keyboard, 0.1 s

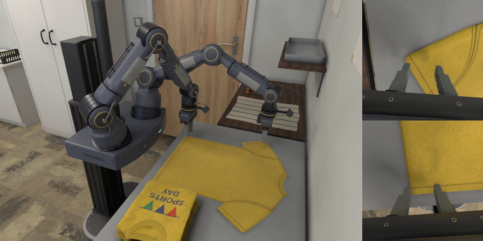R 33 649 1061, 0 100 0, -39 0 -92, 39. L 390 649 1006, 0 100 0, -39 0 -92, 44. Base. Camera 693, 0 48 88, 100 1 0

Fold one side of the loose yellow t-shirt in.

R> f2 L> f1
